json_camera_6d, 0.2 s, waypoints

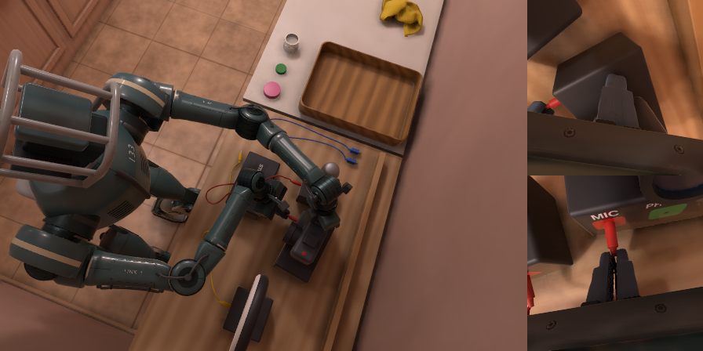R 66 120 1154, 48 51 71, -45 84 -30, 6. L 171 150 1104, 5 54 84, 40 76 -51, 0. Base. Camera 1171, 5 -33 -94
{"right": {"position": [0.066, 0.120, 1.154], "rotation": [0.752, 0.178, -0.634, -0.451, 0.841, -0.299], "gripper": 0.006}, "left": {"position": [0.171, 0.150, 1.104], "rotation": [0.915, -0.363, 0.177, 0.401, 0.759, -0.513], "gripper": 0.000}, "base": [0.000, 0.000, 0.000]}

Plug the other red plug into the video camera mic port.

{"right": {"position": [0.065, 0.120, 1.155], "rotation": [0.759, 0.179, -0.627, -0.445, 0.844, -0.298], "gripper": 0.021}, "left": {"position": [0.169, 0.153, 1.111], "rotation": [0.915, -0.361, 0.179, 0.401, 0.763, -0.507], "gripper": 0.000}, "base": [0.000, 0.000, 0.000]}
